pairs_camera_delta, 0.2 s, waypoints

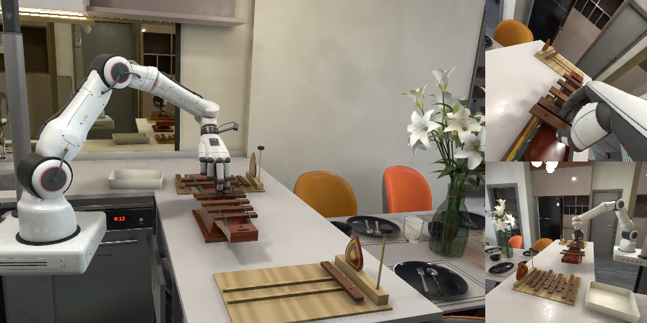R -84 94 1466, -3 97 23, 29 23 -93, 26, tips 21 42 177, 34 90 178, 9 89 178, -14 61 80, -32 59 72. Base. Camera 589, 5 -97 -24

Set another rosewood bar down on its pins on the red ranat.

position x=+0 y=+0 z=+0 grip=+10 thumb thumb_x=+0 thumb_y=-4 thumb_z=+0 index index_x=+0 index_y=+6 index_z=+0 middle middle_x=+0 middle_y=+8 middle_z=+0 ring ring_x=+1 ring_y=-4 ring_z=+8 little little_x=+1 little_y=-2 little_z=+7
